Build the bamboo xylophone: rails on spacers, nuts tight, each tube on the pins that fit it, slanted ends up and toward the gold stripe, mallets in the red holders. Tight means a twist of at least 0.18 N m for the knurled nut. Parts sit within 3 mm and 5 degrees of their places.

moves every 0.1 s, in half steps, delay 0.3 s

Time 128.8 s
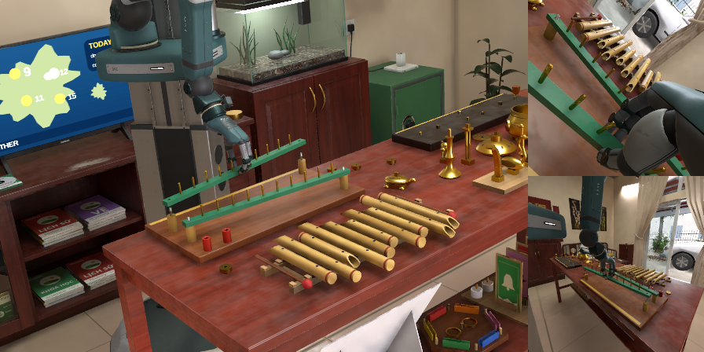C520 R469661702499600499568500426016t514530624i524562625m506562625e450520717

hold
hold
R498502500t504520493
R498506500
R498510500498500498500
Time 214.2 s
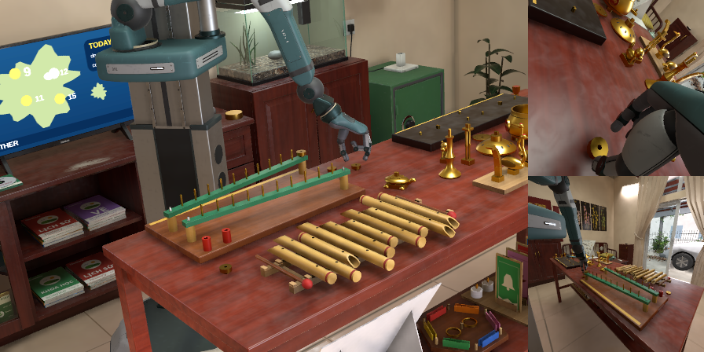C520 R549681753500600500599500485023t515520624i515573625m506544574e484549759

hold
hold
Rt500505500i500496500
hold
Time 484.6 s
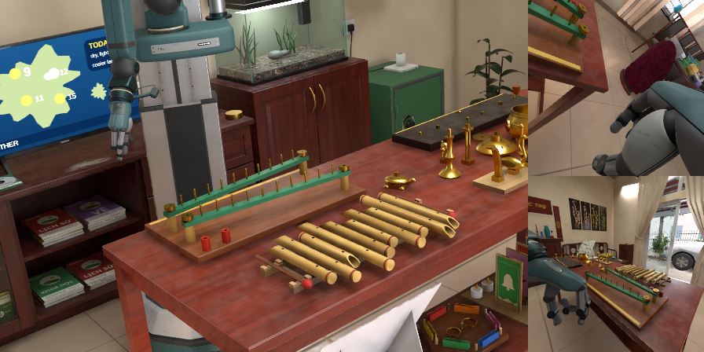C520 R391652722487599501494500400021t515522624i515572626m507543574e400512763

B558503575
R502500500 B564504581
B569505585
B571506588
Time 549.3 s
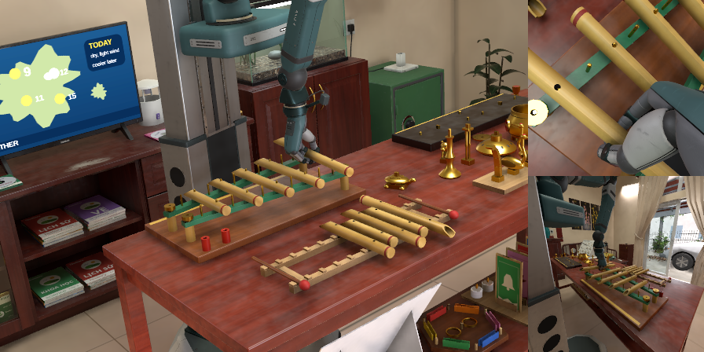C520 R517666718548580536436560452000t516535624i518548621m507545562e525522698

R500502500496500498500
R500502500496500498500
R500502500496500498500
R500502500496500498500t502512496i501493497
R500502500
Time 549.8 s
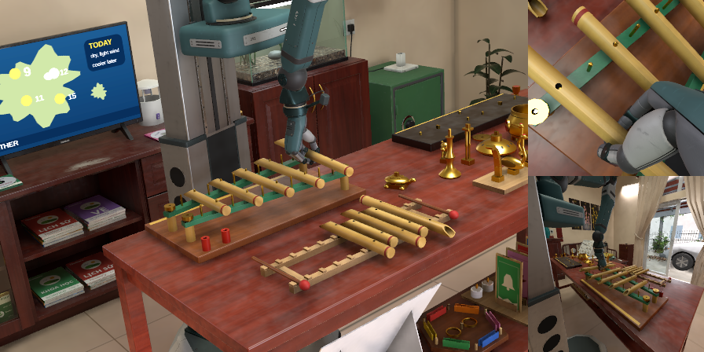C520 R518667718549580535437560451000t516535624i518548621m507545562e525523698

hold
hold
hold
R500500500498502500500
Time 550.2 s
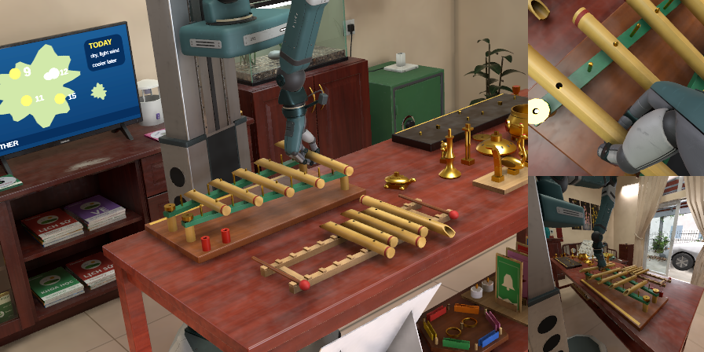C520 R518667719550580534438560450000t517536623i518548621m507545562e525524698

R500504500496502498500
R500506500
R500508500496500498500
R500510500496500498500
R500512500
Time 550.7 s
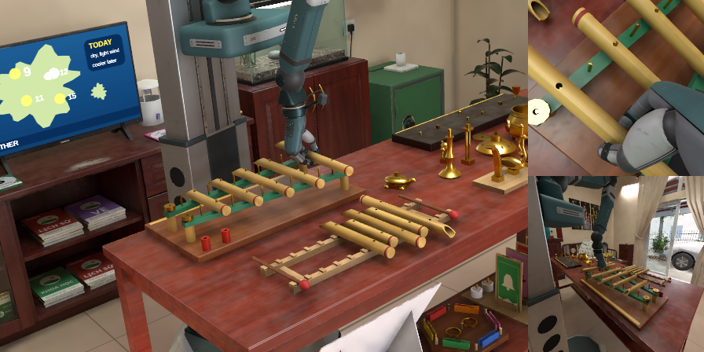C520 R518668719552579532438561450000t517536623i518548621m507545562e526526698

R500510498
R498510500498502500500
R500510500
R500510500t503512497
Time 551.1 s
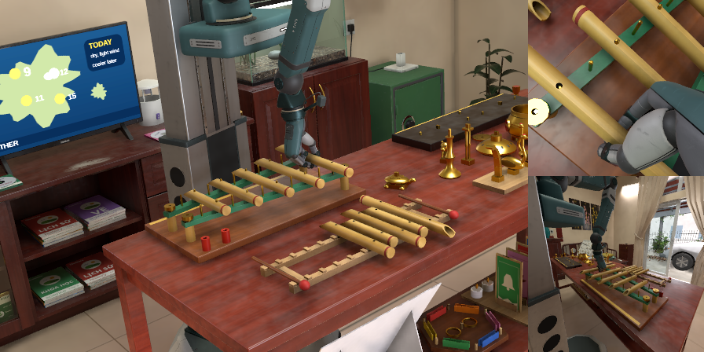C520 R518669718553579531439561448000t517536623i518548621m507545562e526528697

hold
hold
hold
R502506500500500500500t502508498i501495498
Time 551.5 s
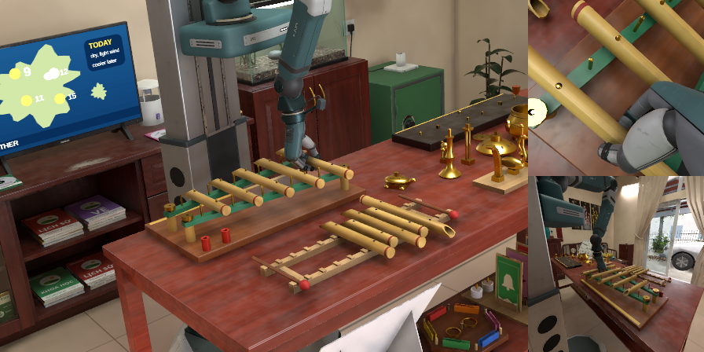C520 R518671718553579531439561449000t517536623i518548621m507545562e527530697

R502504500t500502499i500499499
R498494498t500499500i500501500m500500501
R492484498t500497500i500504500
R484474493t500493500i499508501m500500501
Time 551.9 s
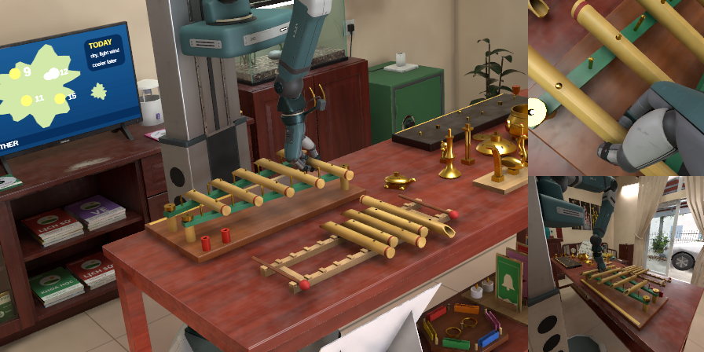C520 R518672718553579531440561448000t517535624i518548621m507545561e527531697

R481470489t499488500i498518503m500499505
R486480491t499489499i498521503m500498507
R496492496500500500500t499492499m499499508
Rt499498500i499505501m499499507
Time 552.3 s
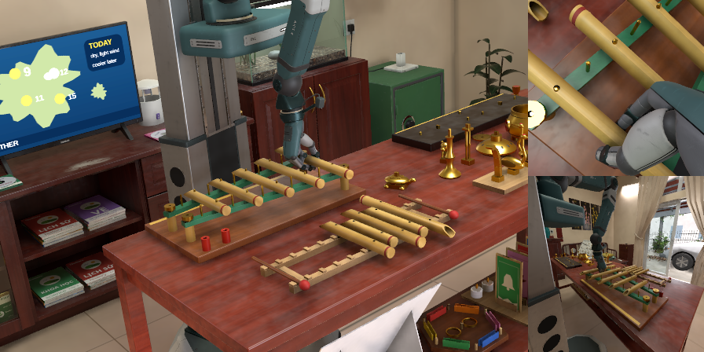C520 R516668718553579530439560448008t517528624i517556622m507545563e523527695

R500500502t500501501i500499501
Rt500503501m500500502
R498490500m500500501
R500476498
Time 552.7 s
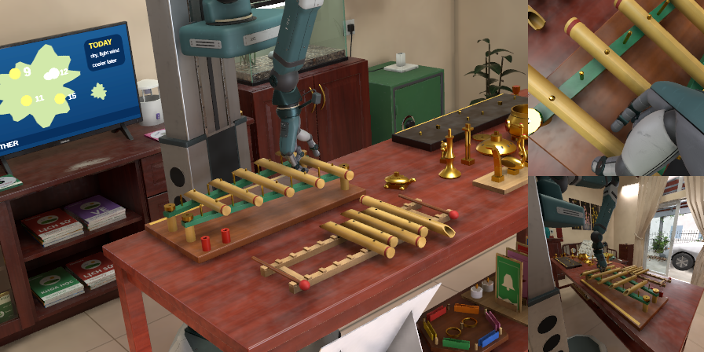C520 R515667717553579530439560448024t515519624i515573625m506543572e522525695

R502454496
R507440490t500502500i500498500
R522444461t500501500
R540460430502498502500i500499500
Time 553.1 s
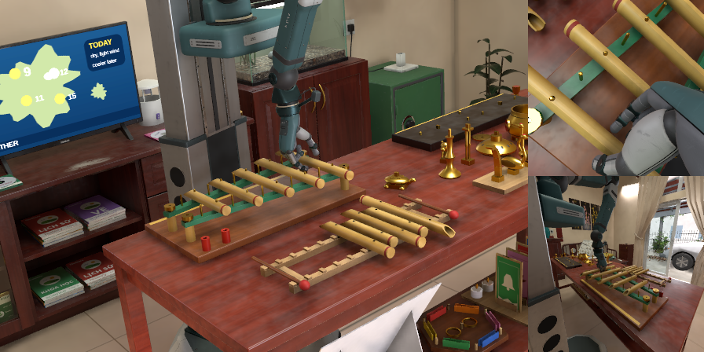C520 R515663716553579530439560448020t515522625i515572626m506543574e521520696

R549480407
R548494397504498504500
R544500394
R538500392502498502500
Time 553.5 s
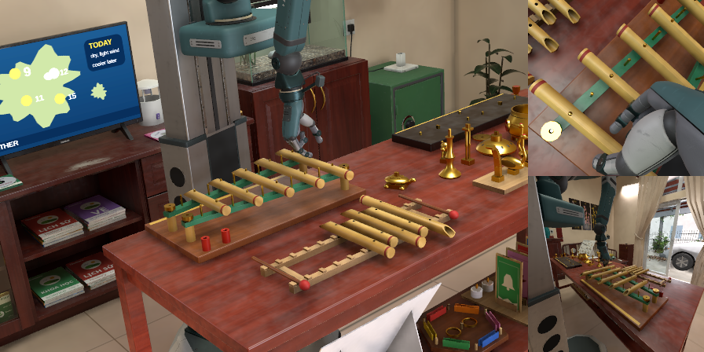C520 R520653707552580531439560448019t516523625i515570626m506543574e515507699

R532500392502500502500
R528500387502500502500
R524500387502500502500
R518500387
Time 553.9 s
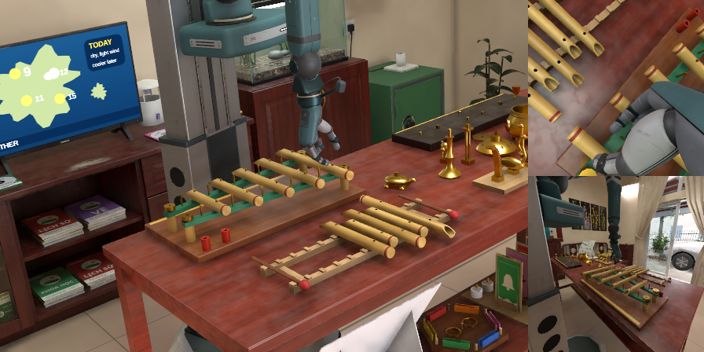C520 R529653685550580533438560449019t516523625i515571626m506543574e511507696

R512500387502502502500
R508500386
R504500386502500500500
R500506390502500500500
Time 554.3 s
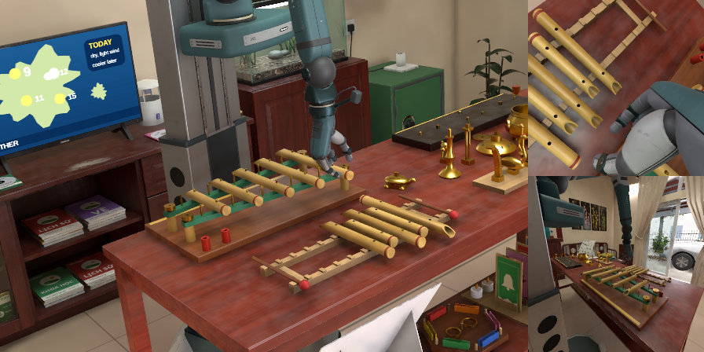C520 R534653662549580535437560450019t516523625i515571626m506543574e507514690

R496526398502502500500
R495548412
R497564444
R497570474
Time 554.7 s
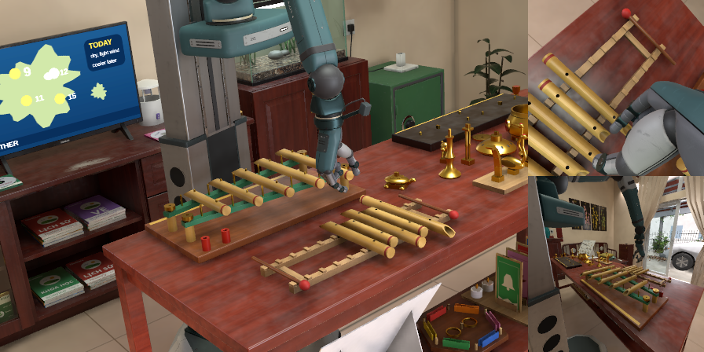C520 R534654639548580536436560452019t516523625i515571626m506543574e504526683

R500556494
R500536500
R500516500
R500506500500500500500
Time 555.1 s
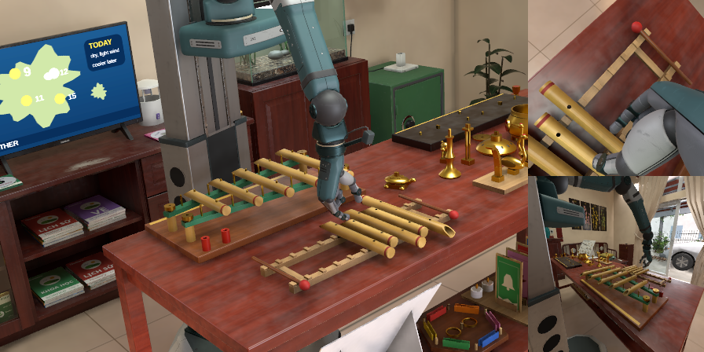C520 R534667629548580537436560452019t516523625i515571626m506543574e503542680

hold
hold
R500510502
R500522500
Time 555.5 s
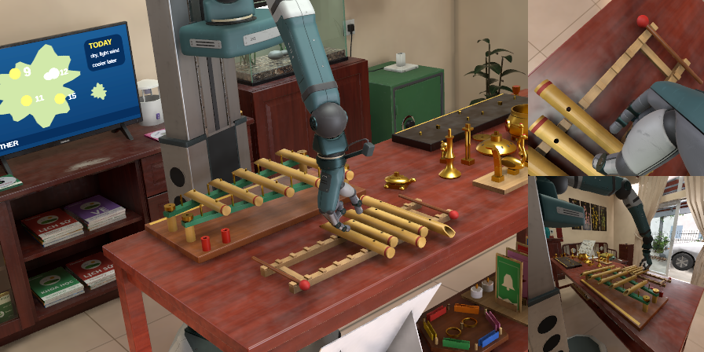C520 R534670629548580536436560452019t516523625i515571626m506543574e503544679

R500536500
R502542500
R500540502
R500530500
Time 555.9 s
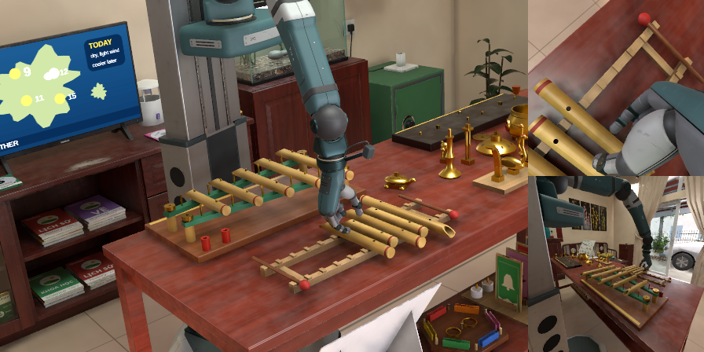C520 R534673629548580536436560452019t516523625i515571626m506543574e503547679

R500516500
hold
hold
Rt500506500i500494500
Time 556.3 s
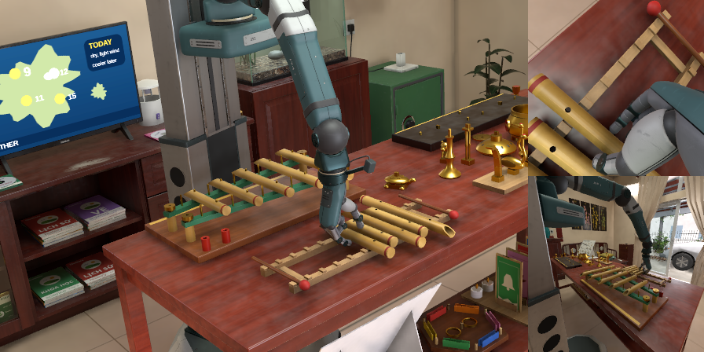C520 R534680629548580536436560452019t516523625i515571626m506543574e503554679

hold
Ri500493500
Rt499505500i500493500
Rt500501499i500497499
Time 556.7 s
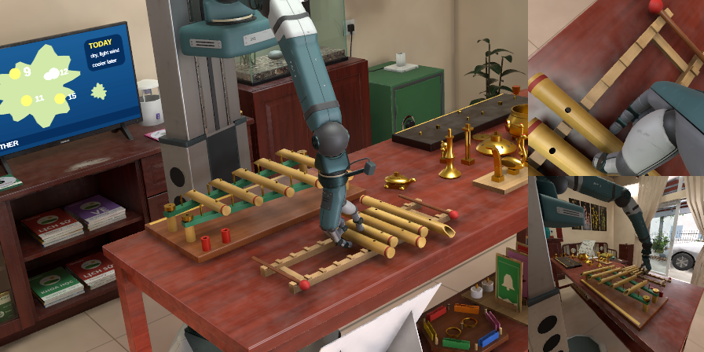C520 R534681629548580536436560452013t516527625i516567626m506543574e503554679

Rt500508498i501492497m500501499
Rt501515495i502486495m500500497
Rt502519494i503482494
Rm500500497
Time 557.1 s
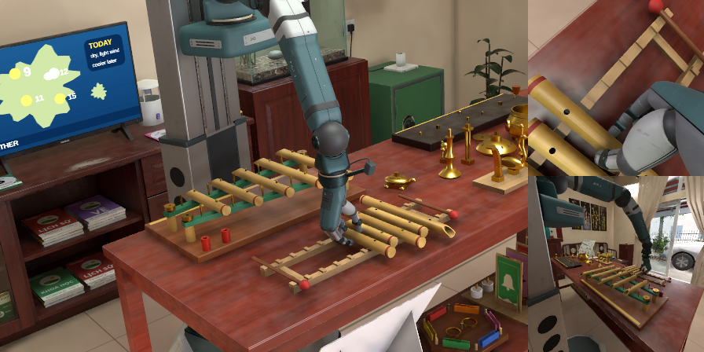C520 R534681629548580536436560452011t515528625i515564626m506543574e503554679

Rm500500497
Rm500500497
Rm500500497
hold
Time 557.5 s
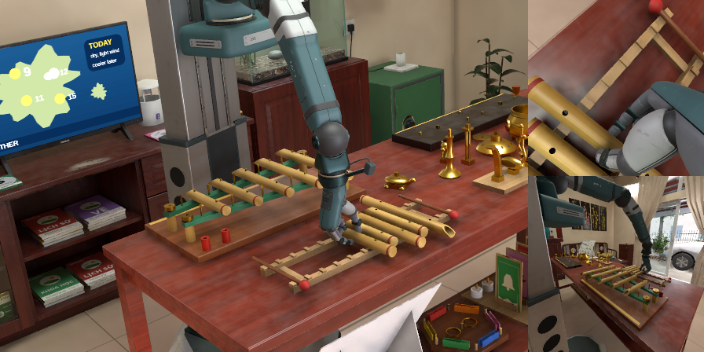C520 R534681629548580536436560452008t515530624i516562625m506544570e503554679

R500498500m500500497
R500488500
R500474500m500500497
R500450500
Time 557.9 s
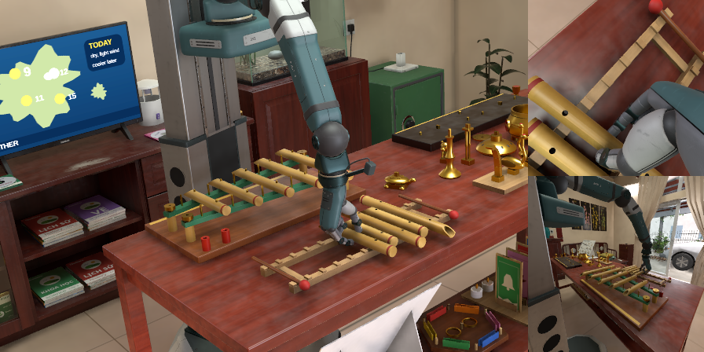C520 R534680629548580536436560452008t515530624i516563625m506544566e503554679

R496430502
R486410505m500501499
R469402514500498500500
R444416529
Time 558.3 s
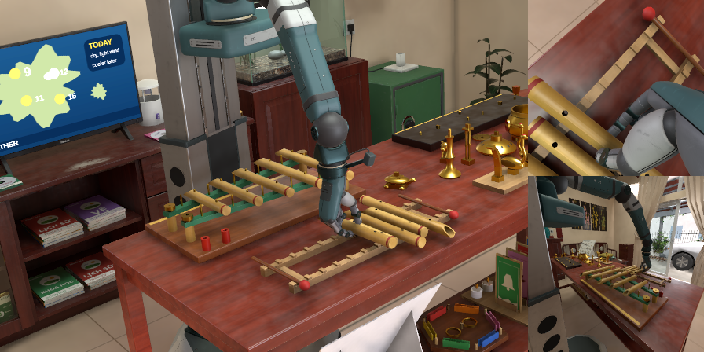C520 R534671629548580536436560452008t515530624i516563625m506544564e503544679

R420440542
R407468553
R402486561
R404498567
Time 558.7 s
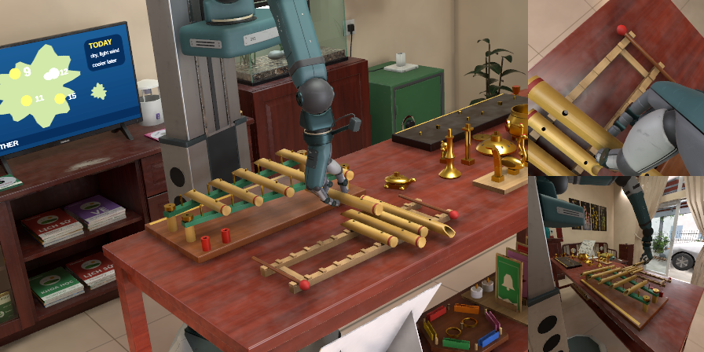C520 R523655634548580536436560451009t515530624i516563625m506545563e497524681

R406500571
R410500577502498500500
R413500581
R421500584
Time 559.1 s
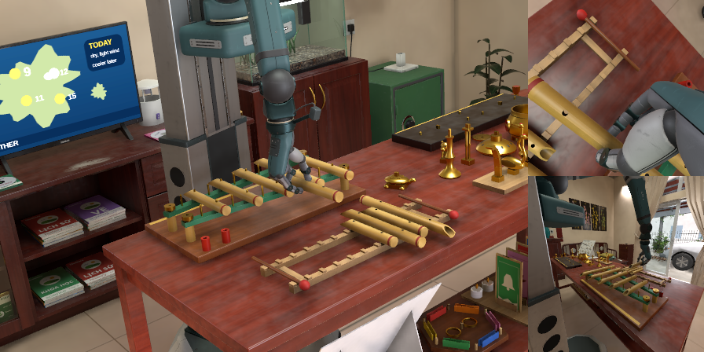C520 R506653645548580536436560451009t515530624i516563625m506545563e489516682

R425500588t503518495
R431500592500500500500
R435502592
R447502585
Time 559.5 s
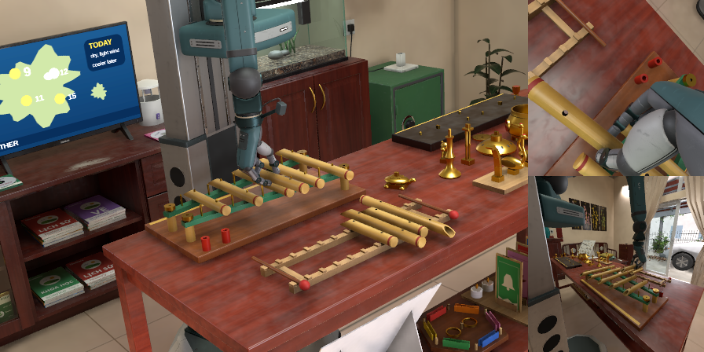C520 R486653665548580537437560451009t516530624i516563625m506545563e476508684

R458504574
R475510549
R489516523
R498514506
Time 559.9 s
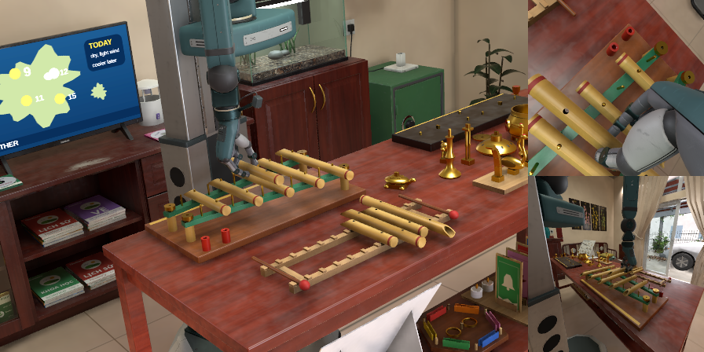C520 R475653682548580536437560451009t516530624i516563625m506545563e466506685

hold
hold
hold
R500502500500502500500
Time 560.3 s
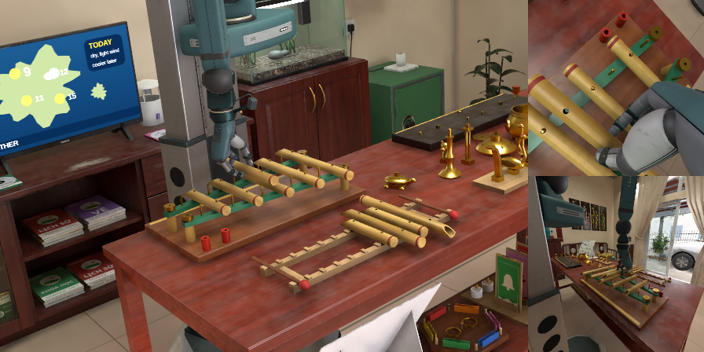C520 R473656685548580537437560451009t516530624i516563625m506545563e464508684

R498506500
R498510500500502500500
R498512500500502500500
R500512500
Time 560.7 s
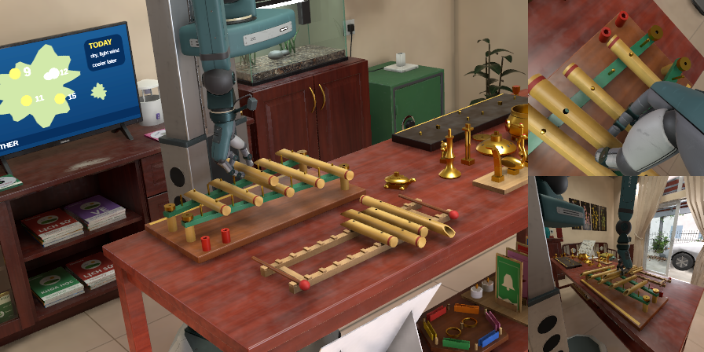C520 R473656685548580536436560452009t516530624i516563625m506545563e464509683

R500510500
R500510500
R500512500
R500512500
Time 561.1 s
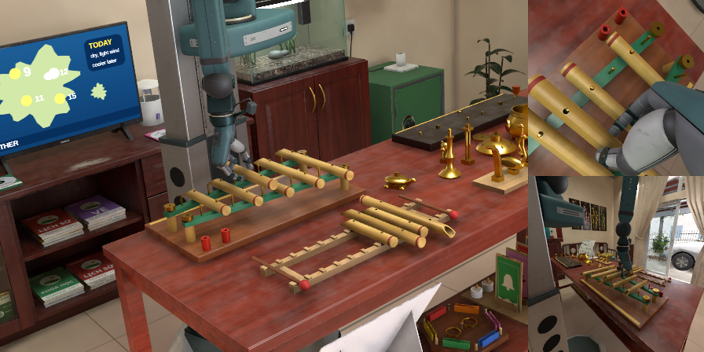C520 R473659685548580536436560452009t516530624i516563625m506545563e464511682

R500510500
hold
hold
hold
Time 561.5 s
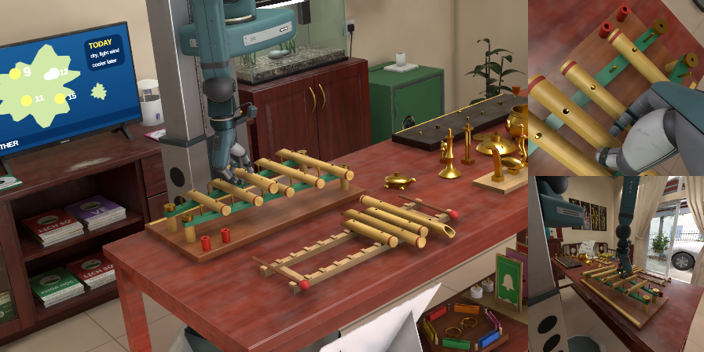C520 R473661685548580536436560452009t516530624i516563625m506545563e464514681

R500496500t501510497i501490497
R500494498t500501500i500499500
R498492498t500498500i500502500
R498490498t500499500i500501500
R496490498t500498500i500502500
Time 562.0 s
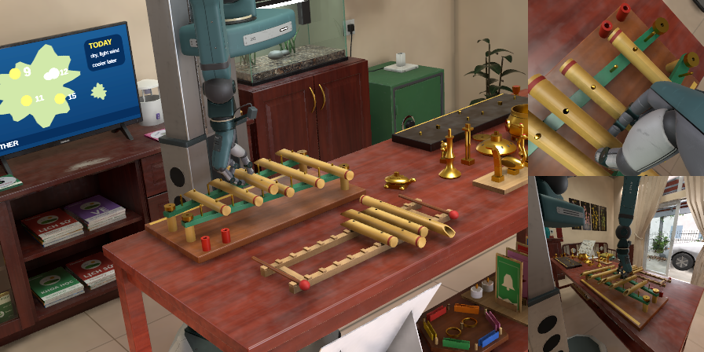C520 R473661685548580536436560452009t516530624i516563626m506545563e464513681

R496490498t500495500i500504500m500500501
R498492500i500505500m500499505
R500496500t499496500m500498507
Ri499502500m500499507
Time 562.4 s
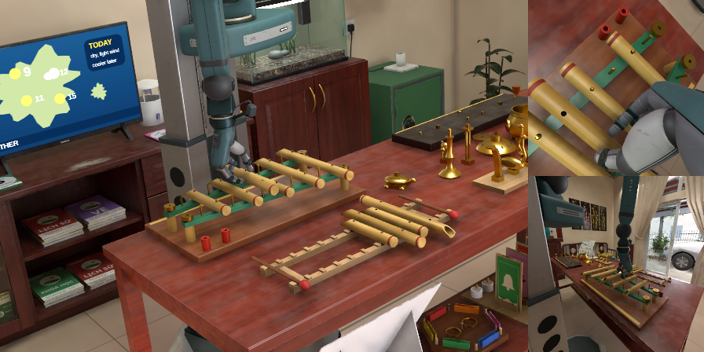C520 R472659685548580536436560452012t516528624i516566626m506545563e463511682

Rm500500506
R500498500m500501504
R500490500m500500502
R502480496m500500501
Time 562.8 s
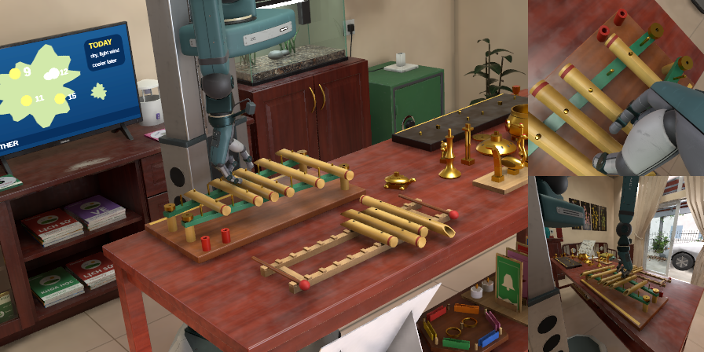C520 R472658684548580536436560452018t516523625i516570626m506543570e463511682

R513476479m500500501
R528478458
R548486433
R561494415
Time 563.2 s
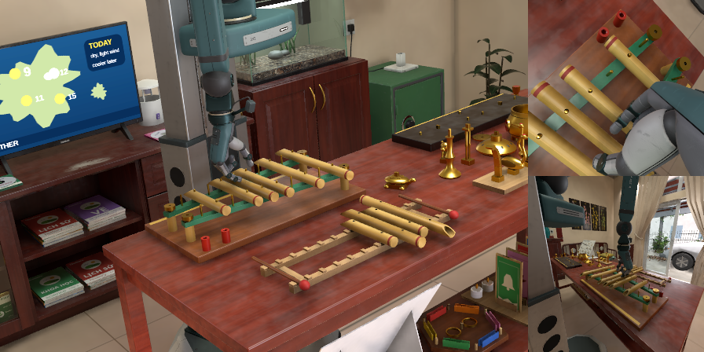C520 R473655684548580536436560452019t515523625i515570626m506543573e464508684

R573500412500498500500
R579500416
R583500421
R586500425
